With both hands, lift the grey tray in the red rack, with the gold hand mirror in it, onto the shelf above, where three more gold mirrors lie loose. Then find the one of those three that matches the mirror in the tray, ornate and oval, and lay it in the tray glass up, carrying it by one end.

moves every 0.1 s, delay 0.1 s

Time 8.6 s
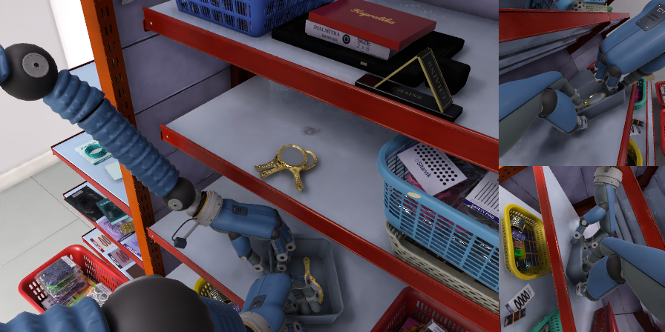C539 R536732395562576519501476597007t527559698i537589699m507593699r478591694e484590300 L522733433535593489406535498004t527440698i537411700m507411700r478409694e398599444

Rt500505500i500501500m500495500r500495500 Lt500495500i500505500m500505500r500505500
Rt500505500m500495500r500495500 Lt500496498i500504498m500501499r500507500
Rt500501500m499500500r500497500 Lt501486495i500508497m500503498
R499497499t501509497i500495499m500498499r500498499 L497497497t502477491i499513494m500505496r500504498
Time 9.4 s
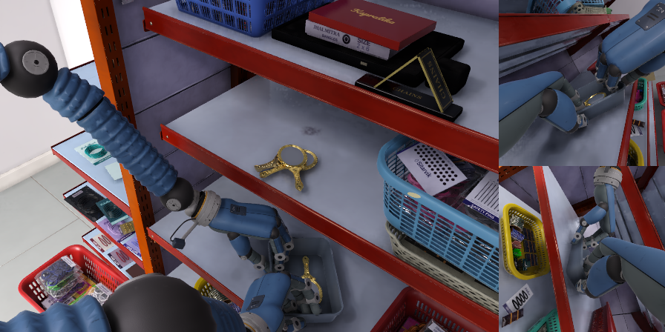C539 R535729394565573520499474597000t527565697i538587699m507590699r478584693e484588300 L522729432538592491408538499000t527437697i536414699m507414699r478414694e397597446

R496484497502500495500 L495482495502499495500
R498490498501500497500 L497488496501500497500
R499496498
hold
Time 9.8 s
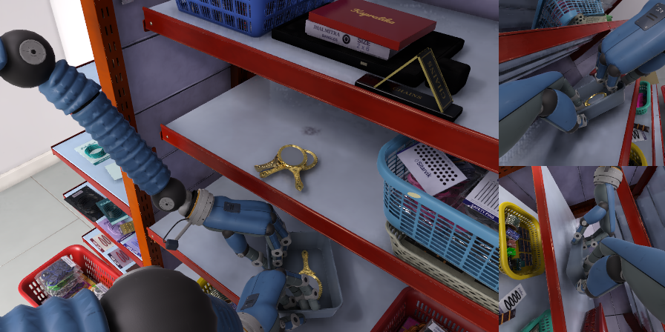C539 R535726394568571521498473596000t527565697i537587699m507589699r478584693e485586300 L521726432542591492409542499000t527437697i536414699m507414699r478415694e397594448

R499498499
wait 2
L499497498
hold
R498498500
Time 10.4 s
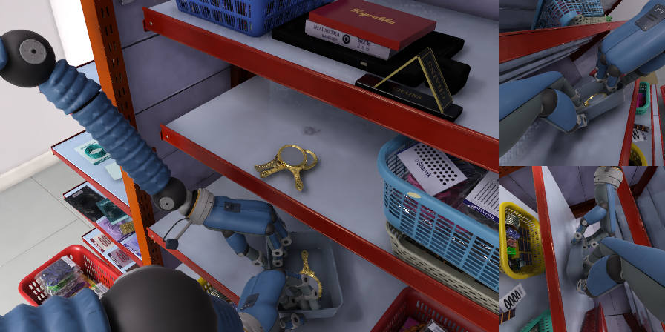C539 R535726394568571521498473596000t527565697i537587699m507589699r478584693e485586300 L521726432541591492409542500000t527437697i536414699m507414699r478415694e397594448

hold
hold
R491492495500498500500 L489491492500497499500
R483486490500496500500e506491492 L479485486500495499500
R473477484500494500500 L465476478500493499500t502475491i500514495r501506497
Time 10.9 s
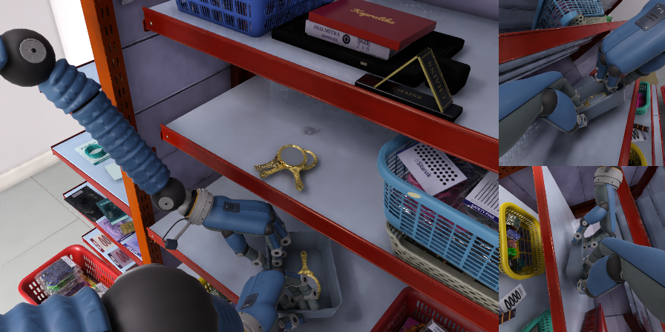C539 R533724393567571522497473596000t527565697i537587699m507589699r478584693e485584300 L519725431542590493409542498000t526437697i536414699m507414699r478415694e396591449

R465471480500492500500 L455470473499491500500
R459466478500490500500 L448465471499490501500
R457462478500489500500 L444462471499489501500
R456458480500489500500 L443460472500489502500
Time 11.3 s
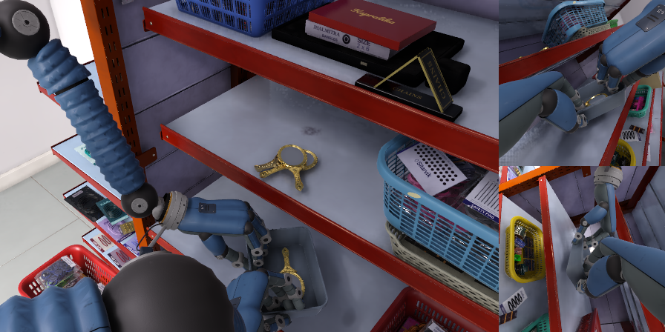C539 R522715387565570528487473595000t527565697i537587699m508589699r478584693e489573295 L505715423544590497411543488000t526438698i537415700m507414699r478414694e395578453

R457456482500489501500e508459485 L442457473500489502500e494460510
R457454485500489501500e506456485 L443454476499489502500
R458451488500488501500e504456486 L444452478499489502500
R460448492500488500500e501454489 L446449481499489501500
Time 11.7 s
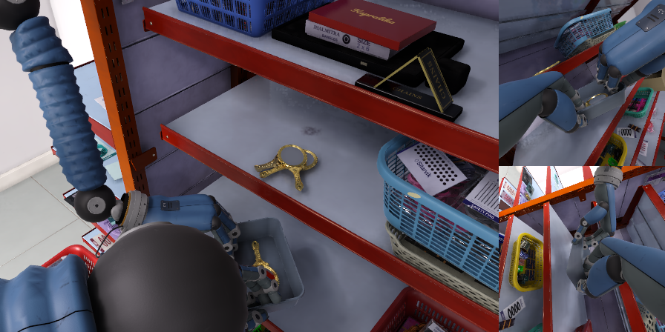C539 R509701382561570536476473593000t527565697i537587699m508589699r478584693e491559291 L487702416543590503413543477000t526438698i537415700m507414699r478414694e393566457

R461445495500488500500e499452489 L448447484499488501500
R463443500500488500500 L450444488500488501500
R465441505500488501500 L452442492500488501500
R468438512500487501500 L455439499500488501500
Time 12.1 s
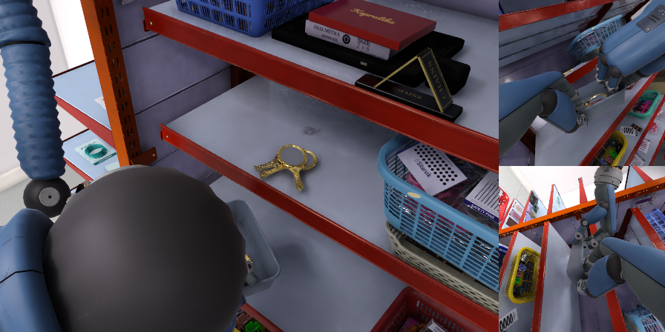C539 R497685382556570544464473589000t527565697i537587699m508589699r478584693e490543287 L471685412543590508416543466000t526438698i537415700m507414699r478415694e389555460

R471437519500487501500 L458438505500487501500
R476436527500487500500e486449493 L464437513500487501500
R480437534500488500500 L469438520500487501500
R487439542500488500500 L476441528500488501500e462454513
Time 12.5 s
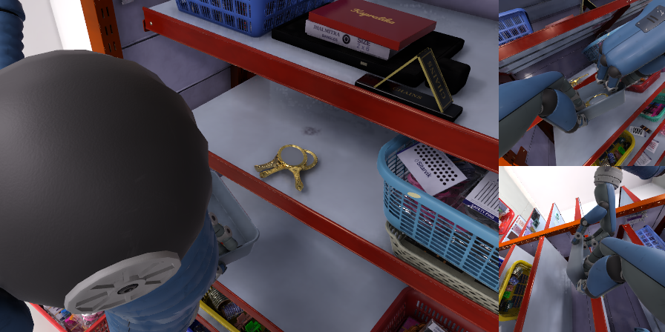C539 R489666390549571551452474584000t527565697i537587699m508589699r478584693e486526286 L459666416541590513421542455000t526438698i537415700m507414699r478415694e381541463

R492443549500488500500 L483445535500488501500e457456514
R499450555501489500500 L491450542500489500500
R505456559501491500500 L498456548500490500500
R511464563502492501500 L505464553501491500500m501504499
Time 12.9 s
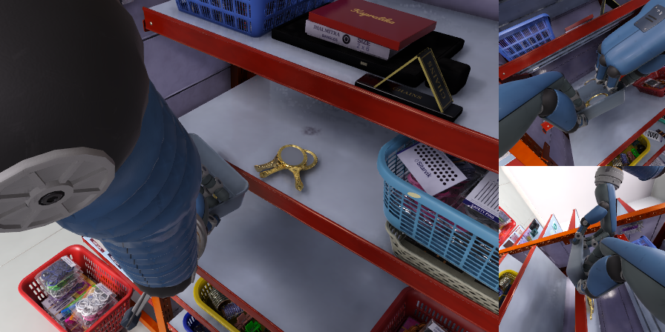C539 R488650406543571556442475577000t527565697i537587699m508589699r478584693e481517286 L455651429538591517427541446000t526438698i537415700m507414699r478415694e367528468

R516471565502493500500 L511471556501492500500
R520479567502494500500 L516479558501492499500e468486509
R523486567502495500500 L520485560501493499500e474494509
R525493567503495500500 L523492562501494499500e481501508
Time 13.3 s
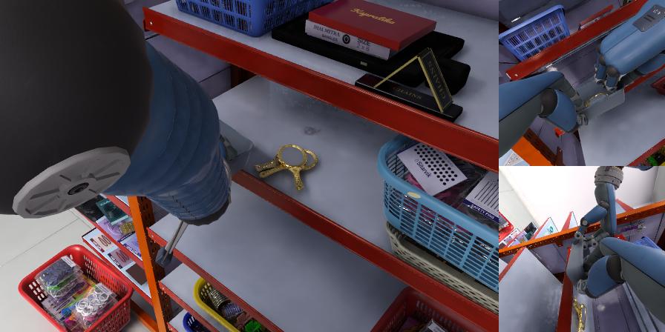C539 R494643430537572558436475572000t527564697i537586699m508589699r478584693e482522291 L459644450536591520431541440000t526438698i537415700m508415699r478415694e354522471

R527499567503496500500 L525498562501495499500e490505506
R528505565503497500500 L526503561501495499500e497510505
R528509562502498500500 L526507559e504513504
R525511555502498499500 L524510553502496499500e509516504
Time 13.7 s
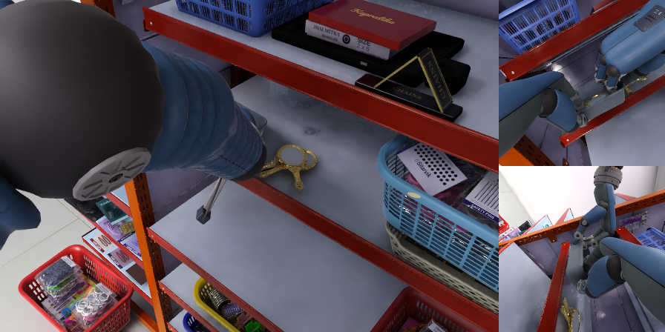C539 R502645449534572560433474569000t527565697i537586699m508589699r478584693e477533308 L466645467535591521433540437000t527437698i537414700m508415699r478415694e350523472

R522512547 L522512546501497499500
R517514535500500499500t501523491 L518514535500498500500
R512516525498501501500 L513516525498498501500
R506516515497501501500 L508515515497499502500
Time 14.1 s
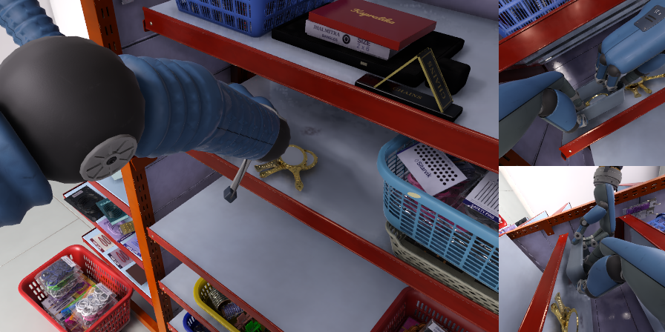C539 R509650463532573560432474568000t527565697i537587699m508589699r478584693e470546322 L473651480534592520434539435000t527437698i537414700m508414699r478415694e352526473

R502514508497501501500 L505513509496499501500
L502509504
R498504499 L500504500499499500500
L500500499
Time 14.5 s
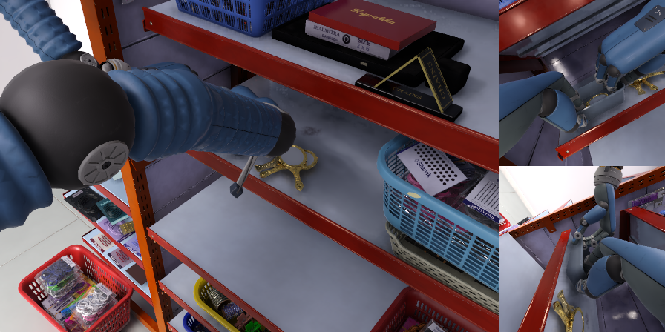C539 R510654465531576557432476569000t527565697i537586699m508589699r478584693e467551326 L474655482533593517434535434000t527437698i537414700m508414699r478415694e353528474

hold
hold
hold
Rt501512496i500494497m500496498r500499500 Lt501487496i499507497m500502499r501503499
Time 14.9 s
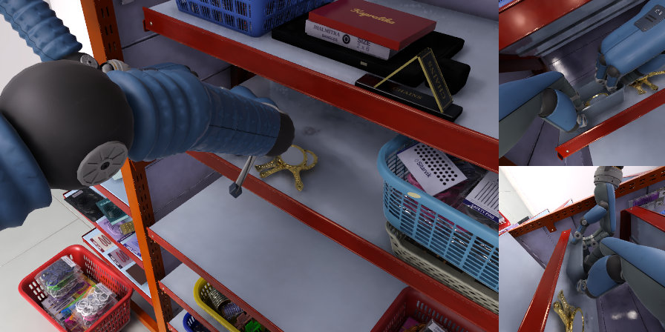C539 R510654465532575557432476569000t527564697i537586699m508589699r478584693e467551326 L474655482533593517434536434000t527437698i537414700m508414699r478415694e353528474

R498497496t500499500i500499500m500499500r500499500 L500496498t499500500i500501500m500501500r500501500
R497491494t500499500i500502500m500502500r500502500 L499490498t500501500i500499500m500498500r500498500
R496483491501501501500t500498500i500503500m500503500r500503500 L497483497t500502500i500497500m500497500r500497500
R496475485503502502500t500498500i500504500m500504500r500505500 L494475494t500503500i500496500m500496500r500495500
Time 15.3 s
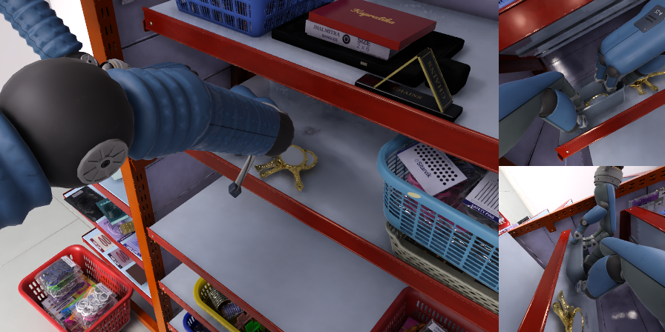C539 R510652465532575558432475570002t527561698i537588699m507591699r478585693e467549326 L474653482533593517434536434002t526440698i537413700m508413699r478413694e353527473

R497471478505504504500t500491499i500508500m500508500r500511500 L492471490501500501500t500507500i500489501m500491500r500489500e494484496
R500477471510507507500t500481500i500516501m500515500r500520500 L489474485502500501500t500516500i500484500m500486500r501490499
R503486467514509510500i500515501 L489480481502499501500t500516500i500484500m500486500r500484500
R506495465516512512500r500512501e545526445 L487489478502499501500t500511500i500490499m500488500r500488500
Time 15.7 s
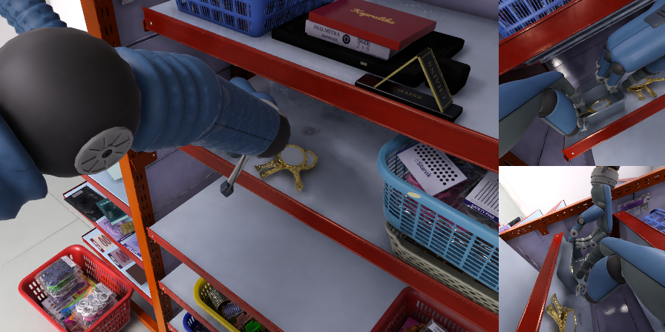C539 R509644457532571563440464572036t526544698i537605700m507606699r478605693e475541314 L471645478533593519435537434034t526456698i537395700m508397699r478398694e349521472

R507500466516514514500i500504500e542535445 L486495477502498501500r499491500
R507500468514516515500t500499500e535535451 L483500478502499501500
R505500470512518515500 L480502478502499501500
R504498474509519515500 L478505479
